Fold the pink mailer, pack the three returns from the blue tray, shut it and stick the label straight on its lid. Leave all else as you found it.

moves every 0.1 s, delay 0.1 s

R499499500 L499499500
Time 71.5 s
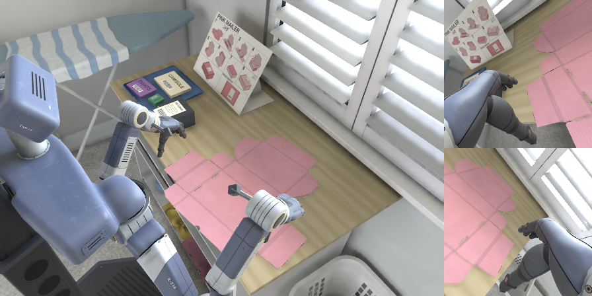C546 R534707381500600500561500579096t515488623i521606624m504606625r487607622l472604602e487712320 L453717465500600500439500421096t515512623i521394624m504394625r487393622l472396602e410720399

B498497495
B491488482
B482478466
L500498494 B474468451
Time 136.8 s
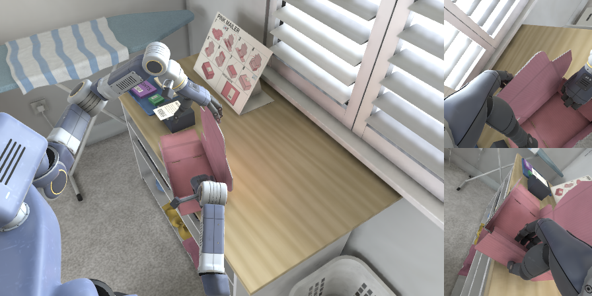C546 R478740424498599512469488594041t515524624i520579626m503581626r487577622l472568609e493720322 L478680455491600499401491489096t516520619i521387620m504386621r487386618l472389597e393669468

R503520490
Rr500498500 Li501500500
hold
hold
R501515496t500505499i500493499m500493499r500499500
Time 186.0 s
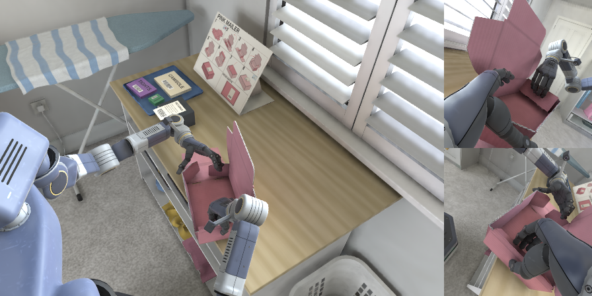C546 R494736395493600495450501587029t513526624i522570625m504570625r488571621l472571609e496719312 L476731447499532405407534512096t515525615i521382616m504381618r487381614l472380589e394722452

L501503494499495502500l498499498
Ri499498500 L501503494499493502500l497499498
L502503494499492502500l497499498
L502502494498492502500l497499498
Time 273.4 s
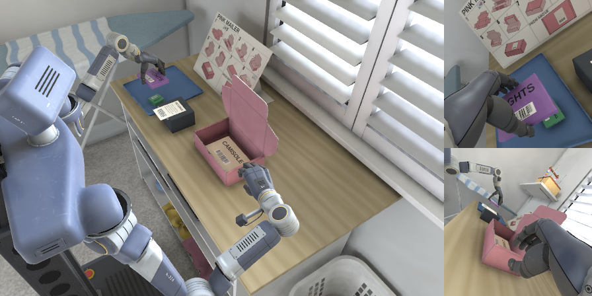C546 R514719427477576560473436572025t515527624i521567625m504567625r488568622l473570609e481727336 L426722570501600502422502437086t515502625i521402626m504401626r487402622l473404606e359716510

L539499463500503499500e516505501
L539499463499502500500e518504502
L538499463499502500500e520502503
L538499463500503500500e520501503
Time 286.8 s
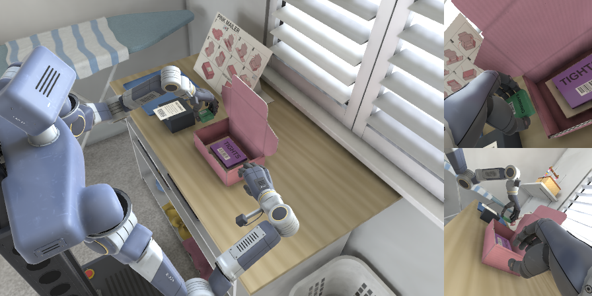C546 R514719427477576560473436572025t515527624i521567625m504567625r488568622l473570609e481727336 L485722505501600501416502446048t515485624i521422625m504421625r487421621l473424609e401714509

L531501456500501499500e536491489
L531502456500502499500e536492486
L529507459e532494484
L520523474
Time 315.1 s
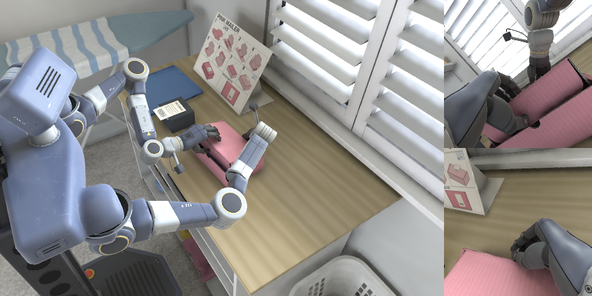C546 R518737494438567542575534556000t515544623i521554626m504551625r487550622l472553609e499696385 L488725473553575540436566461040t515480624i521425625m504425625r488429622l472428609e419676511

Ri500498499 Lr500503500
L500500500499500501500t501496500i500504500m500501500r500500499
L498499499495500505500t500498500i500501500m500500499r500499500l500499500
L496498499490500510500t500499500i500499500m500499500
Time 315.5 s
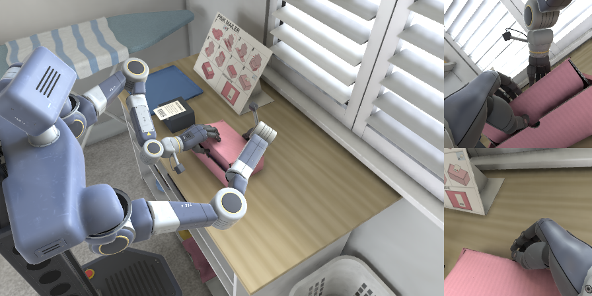C546 R518737494438566542575534556000t515544623i521554626m504551625r487550622l472553609e499696385 L488725473551578537434563459041t515482624i521425626m504426625r487429621l472429609e418676512

L496498499488501513500t500501500i500499500m500498500r500498500l500497500
Re499499502 L495498498488501514500t500499499i500501499m500501500r500501500l500499500e484490508
Re499499502 L495499497489500514500t500499500i500500499m500500499r500499500l500498500e489489506
L494501496490500515500t500502500i500499500m500499500r500498500l500497500e493493503
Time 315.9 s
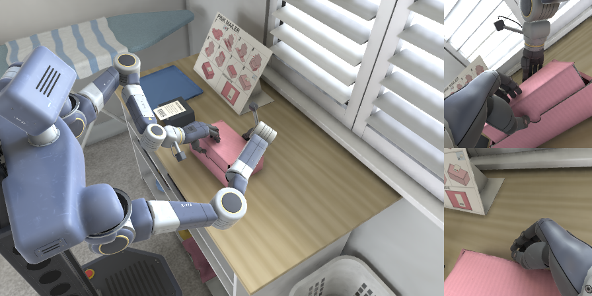C546 R518736494438566542575534556000t515544623i521554626m504551625r487550622l472553609e499696385 L485724471533592522423540450044t515482624i521423625m504422625r487428622l472427609e412672515

L493504495491500513500i500498500m500499500e495497502
L493506494493500510500
L493510495496500506500
R500497499 L494514495498500503500m500504499
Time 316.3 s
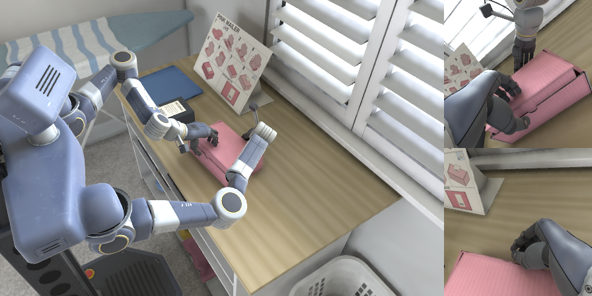C546 R518737494438566542575534556000t515544623i521554626m504551625r487550622l472553609e499696385 L482727469519597512418522447049t515484624i521421625m504419626r487426622l472425609e411672516

R505490501 L496514497
R509482502i500497499 L498512498m500505500
R509480500501496498500 L498508499m500504500
R507481496502492495500 L499502499
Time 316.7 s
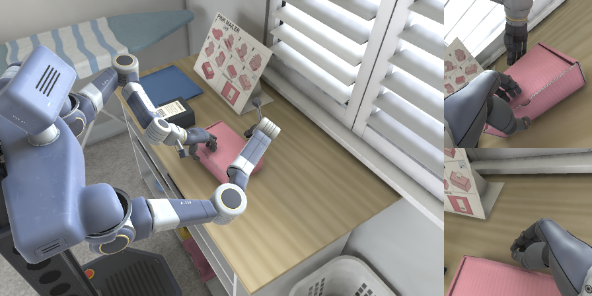C546 R522730495438567541574533558000t515544623i522554626m504551625r487550622l472553609e499693387 L481732468518598512418522447049t515484624i521421625m504420625r487426622l472425609e411675516

R505484492502489492500 L499494499i500501500m500504500
R504487490503487491500i499497499 L500485500499500501500
R501492493502491495500 L501486500m500501500r500495500l500495500e496510502
R499497497501497498500 Lm500498500l500494500e496533501
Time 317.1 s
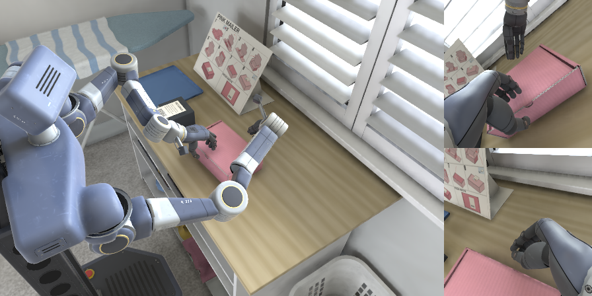C546 R524725491440572534567523570000t515544623i521554626m504551625r487550622l472553609e499691387 L481728468517598511418521447047t515484624i521422625m504424625r487425622l472423609e410676516

L499499500l500496500e495543499
Le495545495
Le496545491
Le496543488
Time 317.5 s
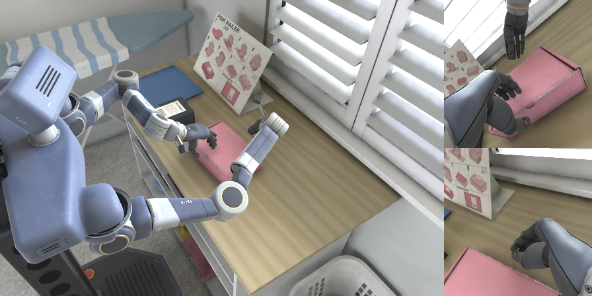C546 R524725492440572534567523571000t515544623i521554626m504551625r487550622l472553609e499691386 L481727469517598511418520447048t515484624i521422625m504422625r487421622l472419609e408695514

Le497541485
Le497540483
Le497538480
Le498535477
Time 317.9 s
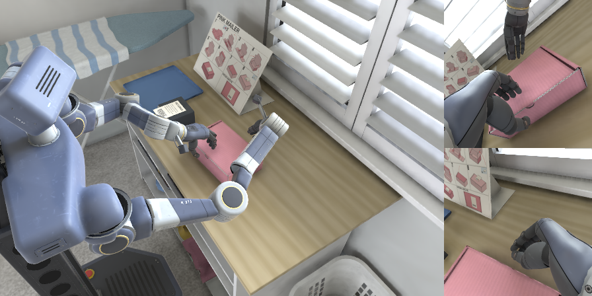C546 R524725492440572534567523571000t515544623i521554626m504551625r487550622l472553609e499691386 L481727469517598511418520447048t515484624i521422625m504422625r487421622l472419609e407713507

Le498533476
Le498531474
Le498529473
Le499526472
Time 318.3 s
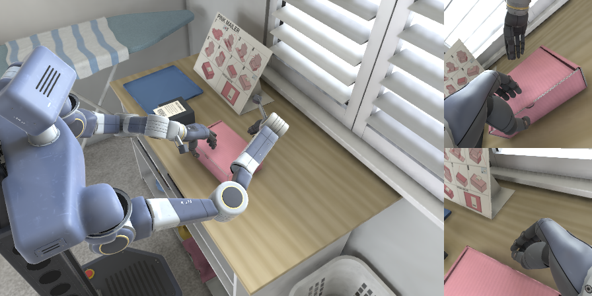C546 R523725492440572534567523571000t515544623i521554626m504551625r487550622l472553609e499691386 L481727468517598511418520447048t515484624i521422625m504422625r487421622l472419609e406727495

Le499523471
Le499520471
Le499518471
Le500516472
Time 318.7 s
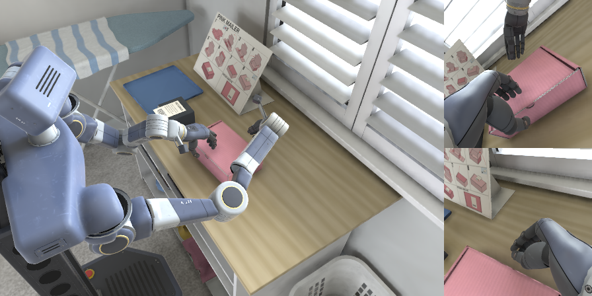C546 R523725492440572534567523571000t515544623i521554626m504551625r487550622l472553609e499691386 L481727468517598511418520447048t515484624i521422625m504422625r487421622l472419609e405737482

Le500513473
R499498498 L498498501t500496500i500503500m500503500r500504500l500504500e499511475
R501494493501494496500 L487485510503500495500t500488500i500512500m500511500r500512500l500512500e493508485
R503491487503488492500 L475472520507500490500i500512500m500512500r500512500
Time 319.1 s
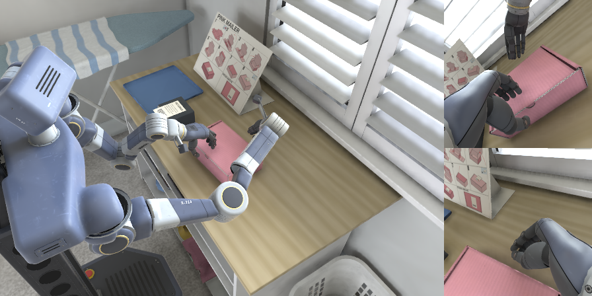C546 R524725490440574532565521573000t515544623i521554626m504551625r487550622l472553609e500691386 L479725470520597513418524448039t515480624i521426626m504426625r487426622l472425609e403742473

R503488484504486491500 L465478529509500487500t501491498i500505499m500502499r500505500l500505500
R503488482504485490500 L459492533509501487500t501500500i500502500m500502500r500502500l500502500
R503489482504485490500 L457499534508501487500t500495499i500504499m500502500r500501500
R503491481504485491500e504495493 L459500533508501487500t502480494i499513497m500508498
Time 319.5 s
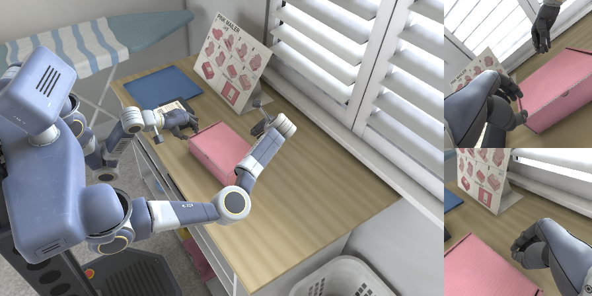C546 R526720483446581524549507587000t515544623i521554626m504551625r487550622l472553609e501690382 L463719485539589524425546453024t516472624i521434625m504432625r487433622l472431609e380750459

R502492482503486492500 L461500531508500488500t500501500i499500500m499500500l500501500
R502494482503487492500 L462501530507500489500t501491498i500504499m500503499
R500495484503487492500 L463502530507500490500t499511504i500494502m500498502
R500497486503488492500 L464501529508500490500t499507502m500499501
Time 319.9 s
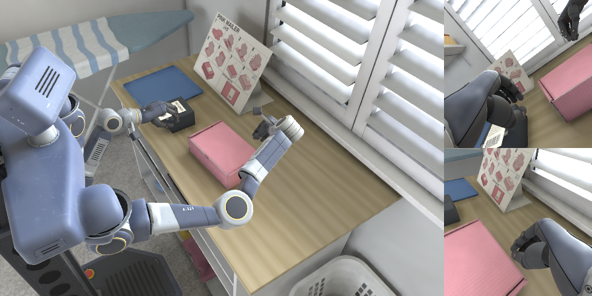C546 R527718475452586517530498595000t515544623i521554626m504551625r487550622l472553609e503689378 L447719500554578533434563459011t516464622i521439624m504436624r487433622l472432609e369747427

R498497487503488492500 L465501527507500489500i500495501
R496499484503488492500i500498499 L465503526507501488500
R495501481503487492500 L465504525508501487500
R494503477503487492500 L468515522509501487500
